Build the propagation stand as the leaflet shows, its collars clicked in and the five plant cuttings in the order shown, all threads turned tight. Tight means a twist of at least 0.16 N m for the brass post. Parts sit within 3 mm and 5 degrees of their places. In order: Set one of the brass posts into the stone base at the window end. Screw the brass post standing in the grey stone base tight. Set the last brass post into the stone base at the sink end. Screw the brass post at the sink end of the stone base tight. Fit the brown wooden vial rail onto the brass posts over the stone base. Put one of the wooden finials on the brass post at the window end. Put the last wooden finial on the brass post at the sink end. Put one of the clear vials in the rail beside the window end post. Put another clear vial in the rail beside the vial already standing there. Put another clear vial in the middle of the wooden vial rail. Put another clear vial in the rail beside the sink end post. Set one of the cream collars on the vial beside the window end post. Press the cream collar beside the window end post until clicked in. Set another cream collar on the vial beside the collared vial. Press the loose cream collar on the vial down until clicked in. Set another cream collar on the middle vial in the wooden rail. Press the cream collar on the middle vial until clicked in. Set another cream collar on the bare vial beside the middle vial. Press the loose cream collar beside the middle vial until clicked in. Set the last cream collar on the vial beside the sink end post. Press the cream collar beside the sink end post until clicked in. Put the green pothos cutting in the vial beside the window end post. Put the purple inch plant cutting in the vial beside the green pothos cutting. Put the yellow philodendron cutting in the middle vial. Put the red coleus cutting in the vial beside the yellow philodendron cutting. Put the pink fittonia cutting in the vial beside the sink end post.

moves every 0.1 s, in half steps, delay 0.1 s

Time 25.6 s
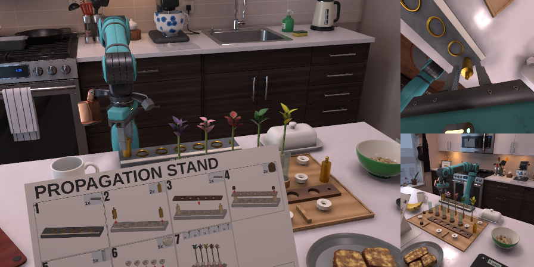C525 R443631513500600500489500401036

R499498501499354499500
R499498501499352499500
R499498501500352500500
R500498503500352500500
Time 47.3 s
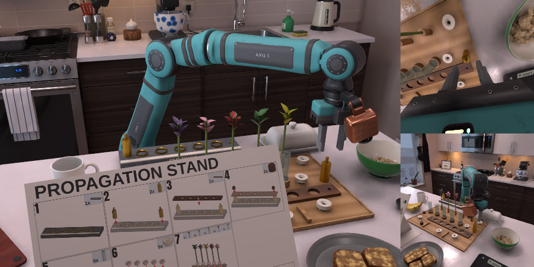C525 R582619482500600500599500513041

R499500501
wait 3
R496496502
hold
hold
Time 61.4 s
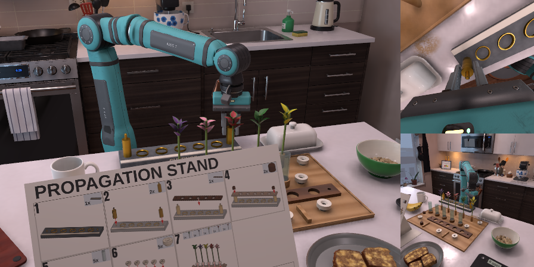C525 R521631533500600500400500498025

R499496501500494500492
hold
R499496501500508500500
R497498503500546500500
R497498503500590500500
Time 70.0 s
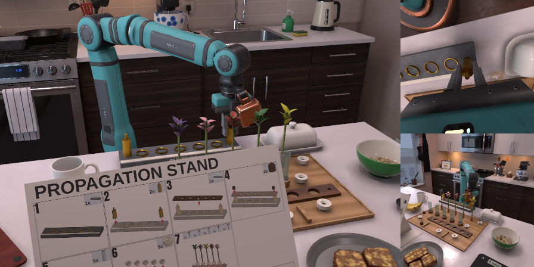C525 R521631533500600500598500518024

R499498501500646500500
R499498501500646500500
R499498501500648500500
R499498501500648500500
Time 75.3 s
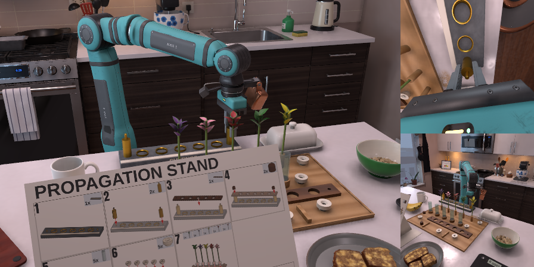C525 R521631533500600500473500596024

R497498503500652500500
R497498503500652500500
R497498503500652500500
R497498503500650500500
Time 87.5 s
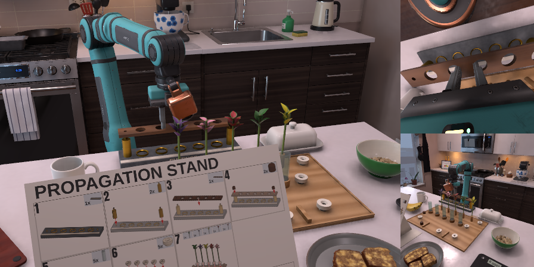C525 R475621521500600500597500525028

R500504503
hold
hold
hold
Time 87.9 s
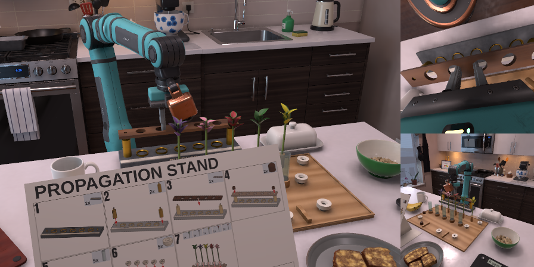C525 R475622521500600500597500525028

hold
R499500501
R499502501
R499508501
R500514503
R500514503
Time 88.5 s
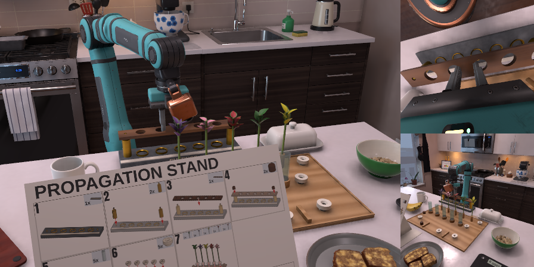C525 R475623521500600500597500525028

R500512503
hold
hold
hold
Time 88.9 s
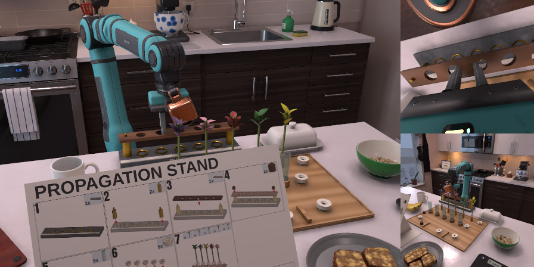C525 R475625521500600500597500525028

R499500501500500500521
hold
hold
hold
R500494503
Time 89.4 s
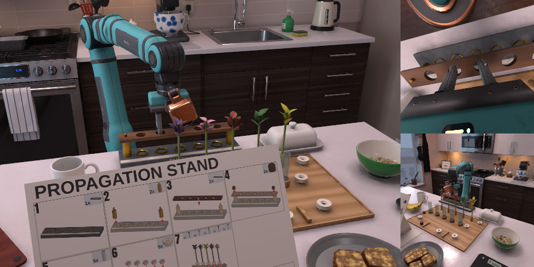C525 R475626521500600500597500525049

R500484503
R501460499500502500500
R503428494
R511400474500510500486
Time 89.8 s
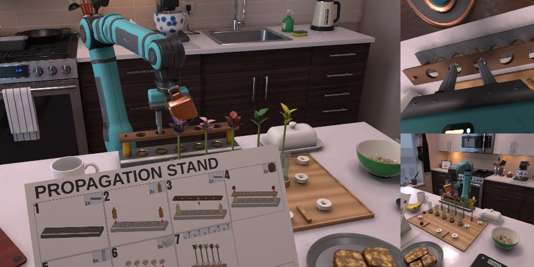C525 R475622521500600500597500525049

R521382446499520501500
R535374409499532501500
R546374376500542500500
R556382354500550500500
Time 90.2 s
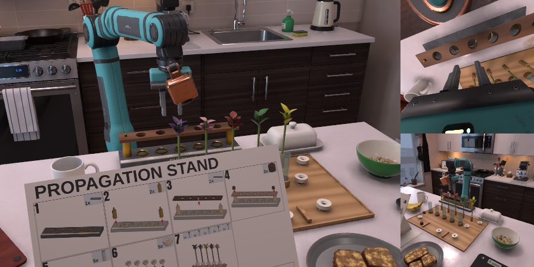C525 R478604512500600500599500514035

R560396342500554500500
R561422337500556500500
R561454337500556500500
R561494337500556500500
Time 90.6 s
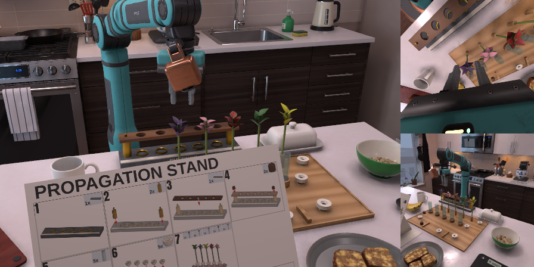C525 R488588487500600500599500485035

R560532336500556500500
R560570336500556500500
R560608336500556500500
R560634339499554501500
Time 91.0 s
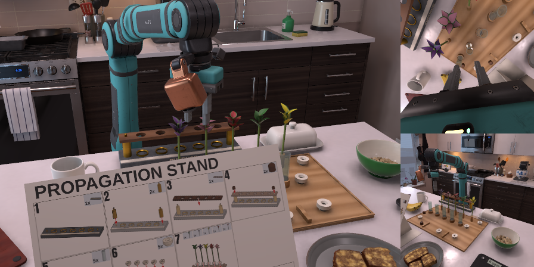C525 R497593461500600501590500455035

R557650342499554501500
R552650359497548500500
R542644386499540499500
R529620423499526499500
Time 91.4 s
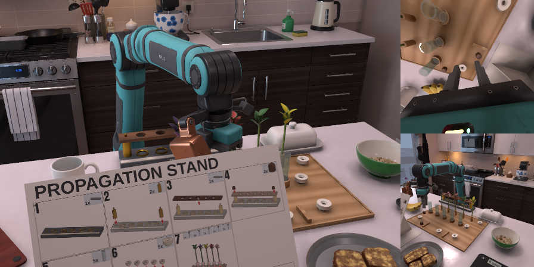C525 R506616436499600501573501432035

R515584459499516499500
R505550483
hold
R499506499
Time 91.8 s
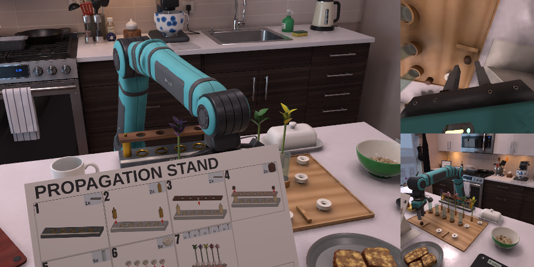C525 R509630428500600500567500425035

hold
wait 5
R496496502
hold
hold
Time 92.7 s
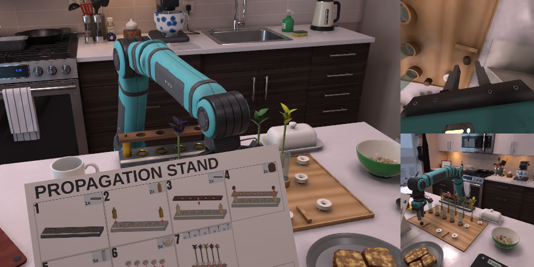C525 R509631428500600500566500425035

R496500502
R496506502
R496520502
R496532502
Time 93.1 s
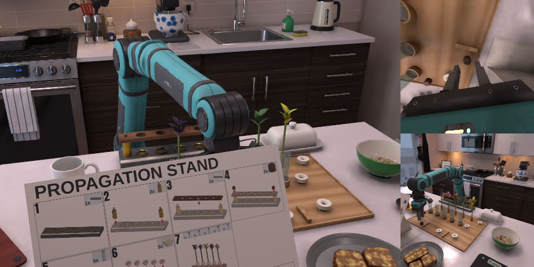C525 R509632428500600500566500425035

R496544502
R496546502
R497536503
R499524501
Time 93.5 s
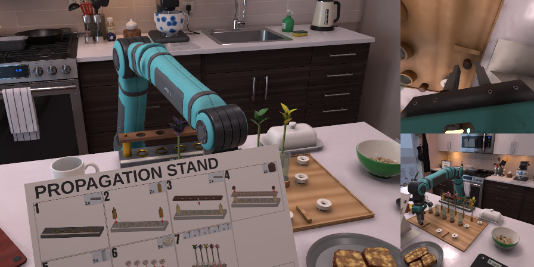C525 R508639428500600500566500425035

hold
R499504501500500500494
hold
R497496503500500500494
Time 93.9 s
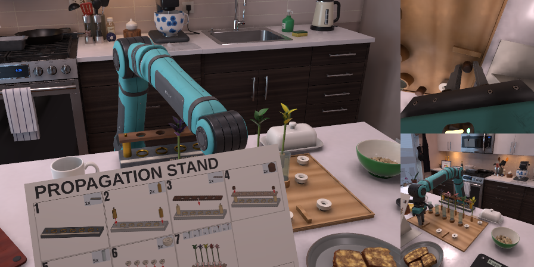C525 R508641428500600500566500425029

hold
R497496503500500500494
hold
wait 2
R497488500500500500494
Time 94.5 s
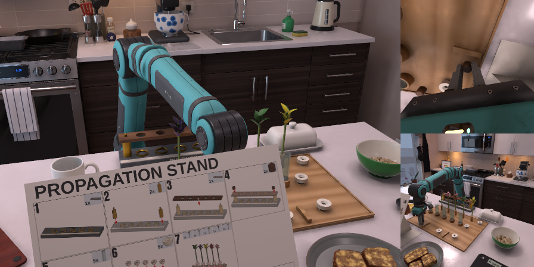C525 R508641428500600500566500425021

R497474503
R489442512
R478408526
R455378556
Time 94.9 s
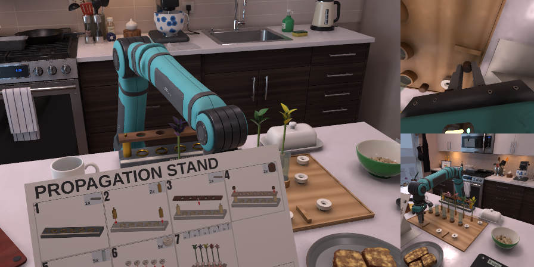C525 R508637429500600500566500425021

R433366585
R411380614
R398402630500502500500
R393436636
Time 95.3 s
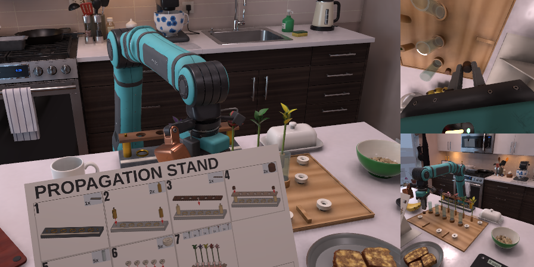C525 R498617442500600500566500425021

R390462638
R390480638501502501500
R390488638
R392490640
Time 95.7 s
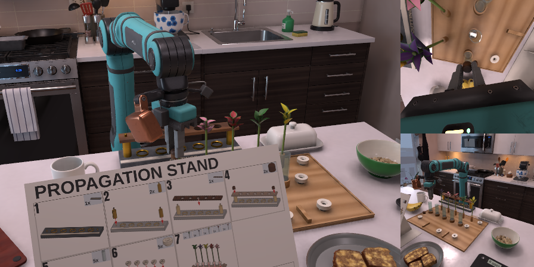C525 R481611464500600500565500424021

R392490640500502500500
R390490641
R390490641499502501500
R392490640500502503500
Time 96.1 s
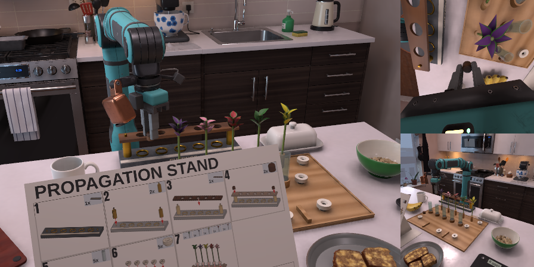C525 R464609486501600500565499424021

R396494636
R410510618501502501500
R425530597
R449540565
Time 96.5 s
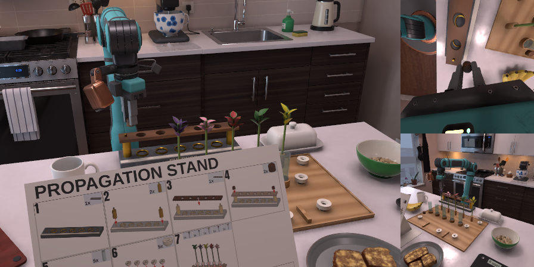C525 R448609507500600499564499423021

R471540536
R488526516
R496514507
hold
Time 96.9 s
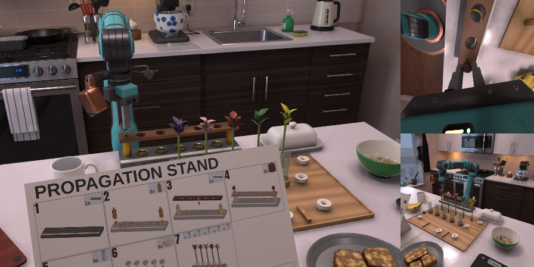C525 R443616513500600500564500423021

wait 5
R501498501
hold
hold
R501504501500502500500
R503508503
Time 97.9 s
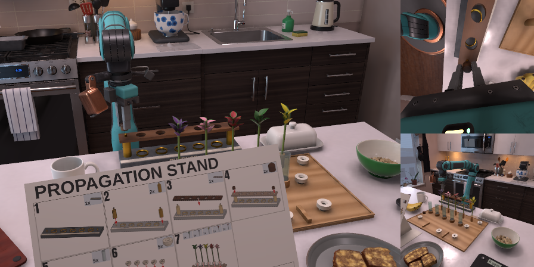C525 R443616513500600500564500423021

R503512503
R502512504
R500510503
R499508501
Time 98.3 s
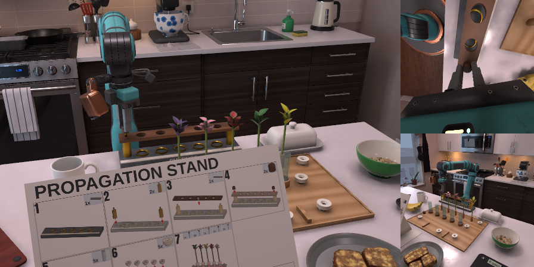C525 R443618513500600500563500422021

R499508501
R499508501
R500510503
R501510501
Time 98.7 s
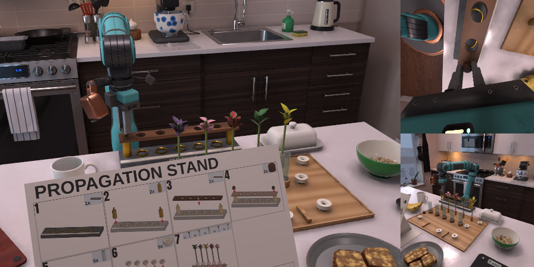C525 R443620513500600500563500422021

R501510501
R500510503
hold
hold
